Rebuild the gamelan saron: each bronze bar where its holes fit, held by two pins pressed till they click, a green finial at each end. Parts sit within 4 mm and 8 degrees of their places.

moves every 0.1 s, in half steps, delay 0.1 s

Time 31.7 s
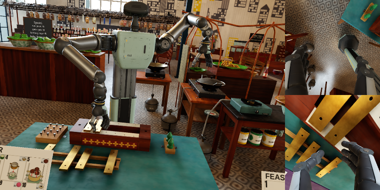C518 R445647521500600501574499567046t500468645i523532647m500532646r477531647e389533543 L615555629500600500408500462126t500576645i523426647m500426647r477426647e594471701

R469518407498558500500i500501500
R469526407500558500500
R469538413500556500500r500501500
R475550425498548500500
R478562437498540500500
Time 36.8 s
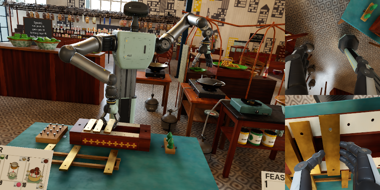C518 R459652547500600500600500497036t500472645i523526646m500525647r477525647e396544541 L615555629500600500408500462126t500576645i523426647m500426647r477426647e594471701

Rt500531487i500488497r500480493
hold
R502496502498498498500
R504500502496496498500
R502504502
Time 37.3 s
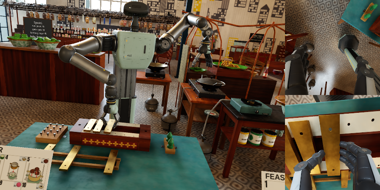C518 R459653547501600500600499498036t500472645i523526646m500525647r477525647e395544541 L615555629500600500408500462126t500576645i523426647m500426647r477426647e594471701

R500508502t500524492i500491498m500485496r500485496
R498504502t500508498i500497500m500495499r500495499
Rt500499500i500501500m500501500r500501500
R498500504
Ri500501500m500501500r500501500
Rt500500499i500501500m500501500r500501500
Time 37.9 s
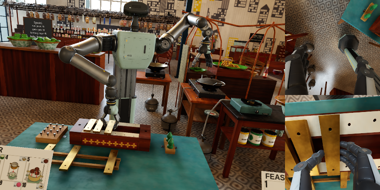C518 R460654547501600499600499499040t500469645i523527646m500527647r477527647e396545541 L615555629500600500408500462126t500576645i523426647m500426647r477426647e594471701

Rt500498500i500503500m500503500r500503500
Rt500495500i500505500m500506500r500507500
Rt500495500r500506499
Rt500497500r500503499
Rt500499500m500501499
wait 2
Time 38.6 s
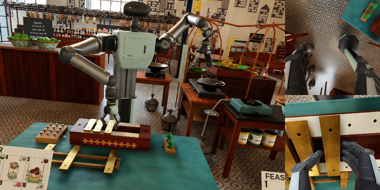C518 R460654548501600499600499499050t500465645i523532646m500533646r477532646e396545541 L615555629500600500408500462126t500576645i523426647m500426647r477426647e594471701

R502482500500492498500t500496500i500504500m500504500r500504500
R506468500500480500500t500493500i500507500m500508500r500508500
R512476500500454502500
R522492501500430502500
R524498499500418502500e535488483
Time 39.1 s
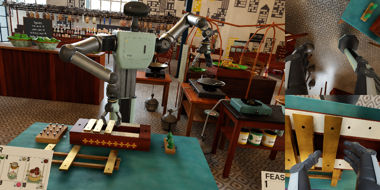C518 R462650547501600499597499524061t500460645i523538646m500539646r477539646e396542540 L615555630500600500408500462126t500576645i523426647m500426647r477426647e594471701

R524498499500418502500e535486483
R526498499500418500500e534492487
R524498501498416500500e534494489
R522498501498422502500e534490487
R518502501500432502500e534494489
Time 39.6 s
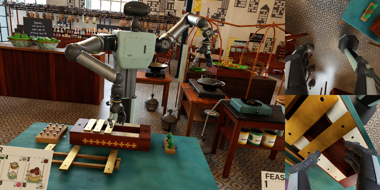C518 R469650547501600500551500586064t500459645i523539646m500540646r477540646e405540537 L615555629500600500408500462126t500576645i523426647m500426647r477426647e594471701

R510514500500458500500
R502524500500484500500
R492518502
R486506502
R482500501
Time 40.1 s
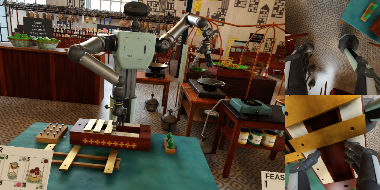C518 R470654547500600500527500596064t500459645i523539646m500540646r477540646e410541535 L615555629500600500408500462126t500576645i523426647m500426647r477426647e594471701

R484498503
R482498503
R482500501i500501501
hold
Rt500499501
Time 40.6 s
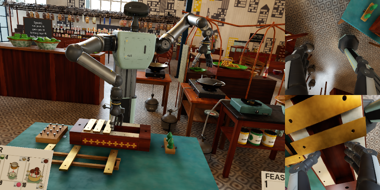C518 R467654547500600500527500596064t500459645i523540647m500540646r477540646e406541536 L615555630500600500408500462126t500576645i523426647m500426647r477426647e594471702

hold
hold
R492500502
R490500504
Rt500499500
Ri500499500
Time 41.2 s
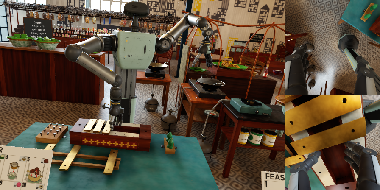C518 R466654547500600500527500596064t500458645i523540647m500540646r477540646e406541537 L615555629500600500408500462126t500576645i523426647m500426647r477426647e594471701

hold
Ri500499499
R496496500500502500500t500501500i500498500m500498501r500498501
R498478498t500505500i500495500m500495501r500495501
R496458492500506500500r500495500
R467454475500518500500t500505500i500495500m500495500r500495500
R433462458500530500500t500501500i500499500m500499500r500499500e431466524
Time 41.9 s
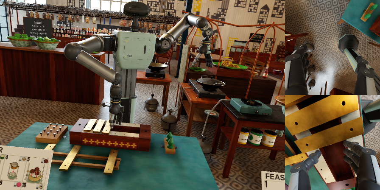C518 R466649546500600500529500596058t500461645i523537647m500537647r477537647e404538537 L615555629500600500408500462126t500576645i523426647m500426647r477426647e594471701

R416476447500536498500t500512497i500493499m500493499r500493499
R408490443500538498500t500502500i500498500m500498500r500499500
R406500443500538500500t500505499i500497500m500497500r500497500
R408504443500538502500t500498500i500501500m500501500r500501500
R408506443500538502500t500499500
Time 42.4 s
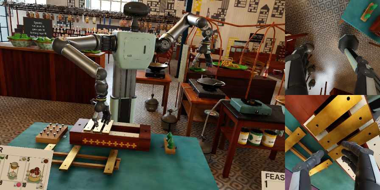C518 R445644532501600500559499581047t500467645i523532647m500532647r477532647e383533546 L615555629500600500408500462126t500576645i523426647m500426647r477426647e594471701

R410508445500538500500e461496531
R412512445498538500500e473498523
R412514443498538500500e481502515
R408516445500538500500e486504513
R410518445500538500500
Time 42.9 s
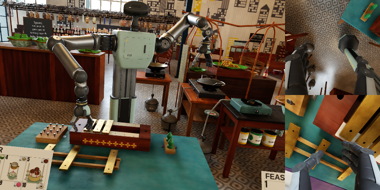C518 R420648515500600500584500554049t500467645i523533646m500533647r477533646e373533554 L615555629500600500408500462126t500576645i523426647m500426647r477426647e594471701

R410520445500538500500
R414524447498536500500
R416526447498536500500
R414532447500538500500
R420540449500536500500
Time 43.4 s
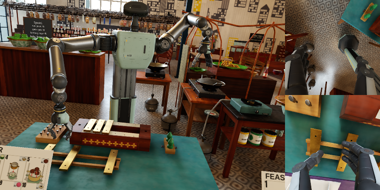C518 R396654500501600501598499521049t500466645i523533646m500533647r477533646e373537554 L615555629500600500408500462126t500576645i523426647m500426647r477426647e594471701

R430548455498530502500
R453548470498520502500
R477540485498510502500
R490522496
hold
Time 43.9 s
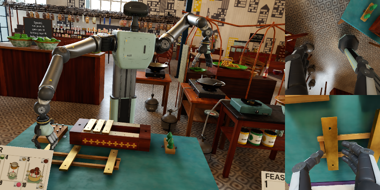C518 R380667489501600501600500497049t500466645i523533646m500533647r477533646e384548548 L615555629500600500408500462126t500576645i523426647m500426647r477426647e594471701

hold
hold
hold
hold
R502498502
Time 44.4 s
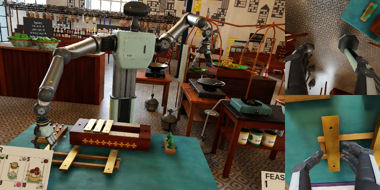C518 R380667489500600500600500497049t500466645i523533646m500533647r477533646e384548548 L615555629500600500408500462126t500576645i523426647m500426647r477426647e594471701

R502498502
hold
hold
R502510498
R502522492
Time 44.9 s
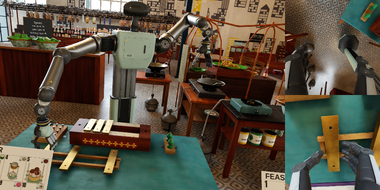C518 R380668489500600500600500497049t500466645i523533646m500533647r477533646e384548548 L615555629500600500408500462126t500576645i523426647m500426647r477426647e594471701

R502524496
R500520500500502500500
R500512502
hold
hold
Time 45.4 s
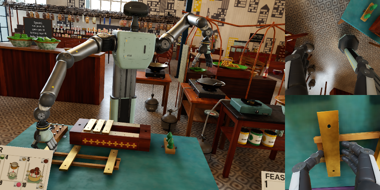C518 R380673487500600500600500496049t500466645i523533646m500533647r477533646e390554547 L615555629500600500408500462126t500576645i523426647m500426647r477426647e594471701

Rt500501500i500499500m500498500r500499500
Rt500505500i500495500m500495500r500495500
Rt500508500i500492500m500492500r500492500
Rt500511500i500489500m500489500r500489500
Rt500499500i500488500m500489500r500489500
Rt500505499i500499500m500498500r500498500
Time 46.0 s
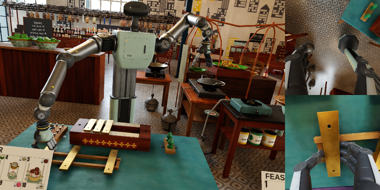C518 R380673487500600500600500496039t500470645i523527646m500526647r477527647e390554547 L615555629500600500408500462126t500576645i523426647m500426647r477426647e594471701

Rt500518494i500496498m500494497r500494497
Rt500532488i500492497m500489496r500490496
Rt500533486i500488496m500486495r500486495
Rt500532487i500485496m500483495r500483495
hold
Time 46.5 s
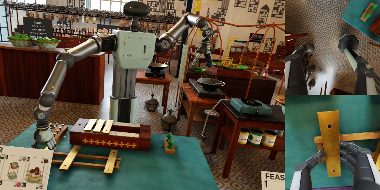C518 R380673487500600500600500496036t500472644i523526646m500526646r477526646e390554547 L615555629500600500408500462126t500576645i523426647m500426647r477426647e594471701

hold
R502476504
R508452506e470456505
R522428513e454434512
R543416532
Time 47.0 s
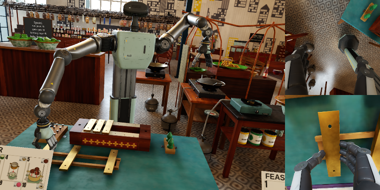C518 R381668488500600500600500497036t500472644i523526646m500526647r477526646e386550547 L615555629500600500408500462126t500576645i523426647m500426647r477426647e594471701

R564422544
R576438549
R584452551
R584460551
R586464553
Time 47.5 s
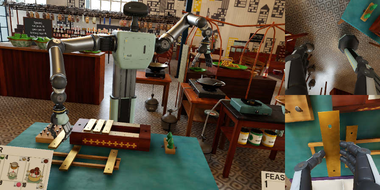C518 R400652500500600500600500497036t500472644i523526646m500526647r477526646e374537554 L615554629500600500408500462126t500576645i523426647m500426647r477426647e594471701

R586468555e502488496
R588470555e510490488
R588472555e514496487
R586476557e521502483
R588480557e527498477
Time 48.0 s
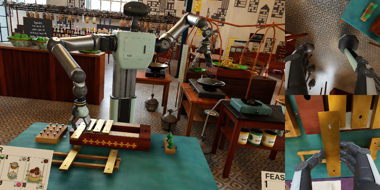C518 R423645515500600500600500496036t500472644i523526646m500526647r477526646e374535554 L615554629500600500408500462126t500576645i523426647m500426647r477426647e594471701

R588484557e535500471
R588484555e539502469
R588484555e549504466
R588488557e555506464
R588492557e565510462
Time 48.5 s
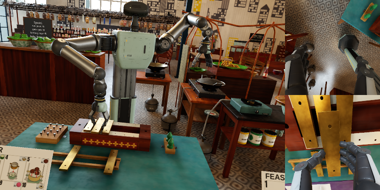C518 R448643530500600500600500497036t500472644i523526646m500526647r477526646e384535546 L615555629500600500408500462126t500576645i523426647m500426647r477426647e594471701

R588498555e569516464
R588506557502498498500e579522467
R582512555e579520471
R559520540i500484495m500481494e567520480
R537526525
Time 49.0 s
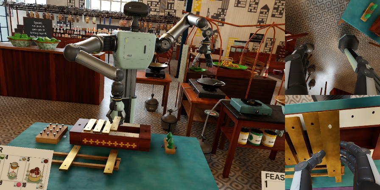C518 R471646544500600501600500497036t500473644i523526646m500526647r477526646e404540537 L615555629500600500408500462126t500576645i523426647m500426647r477426647e594471701

R514526512
R500518504
R498506502
R498498502
hold
